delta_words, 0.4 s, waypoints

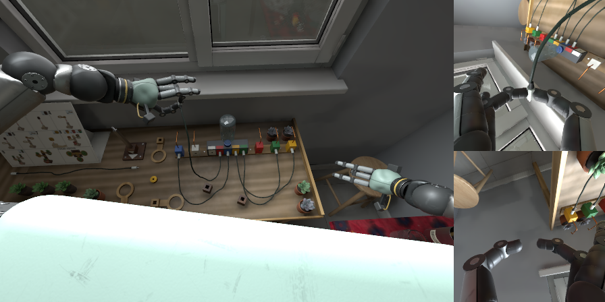R 504 619 253, -4 77 63, -99 -13 9, 21, tips 0 -20 129, 23 102 129, 0 19 130, -23 103 129. L -142 409 398, 73 60 33, -60 79 -12, 6, tips 0 14 129, 23 -77 145, 0 -9 131, -23 -77 145. Base. Camera 1556, 0 87 48, 100 0 0

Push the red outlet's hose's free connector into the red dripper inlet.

R right 1 down 1 tipaway 0t500500500i500500500m500500500r500500500 L right 86 up 50 away 9 tipaway 1 cw 5 tipright 6 close 6t500489493i500500500m500515491r500500500 B500500500
